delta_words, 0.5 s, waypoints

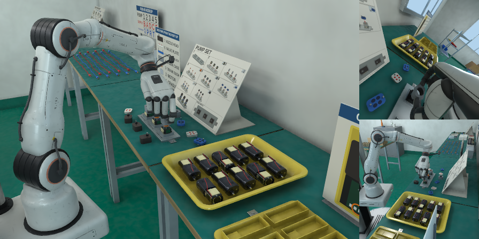R -67 521 1120, 1 100 -2, 44 -2 -90, 21, tips 24 38 154, 24 95 156, 9 64 89, -14 60 79, -31 59 72. Base. Camera 585, -1 42 91, 100 2 0

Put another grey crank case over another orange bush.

R down 17 tipaway 0 close 15t501511497i502489496m500500500r500500500l501500500 B500500500
